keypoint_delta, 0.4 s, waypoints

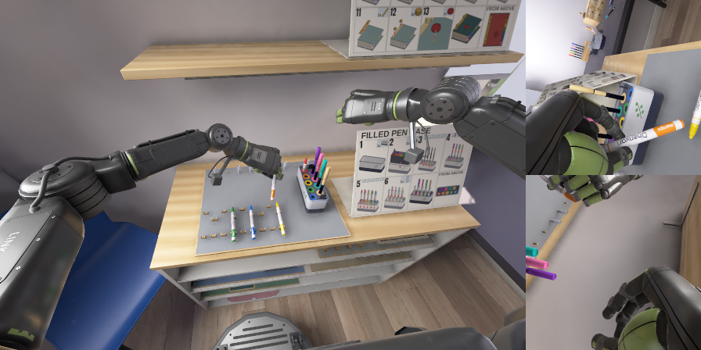R 240 272 483, 10 59 80, -99 -1 12, 8, tips 20 27 125, 21 61 126, 5 39 109, -9 34 64, -20 35 59. L 36 438 426, 32 86 40, -91 16 39, 0, tips 23 -40 124, 23 -61 124, 5 -37 69, -9 -34 64, -20 -36 59. Base. Camera 586, 0 72 70, 100 0 0

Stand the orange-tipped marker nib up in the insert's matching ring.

R500500500495500501504500499t500500500i500499500m500500500r500500500l501499501 L563492511540436560543439547t501490496i499509497m500500500r500501500l501500501 B500500500
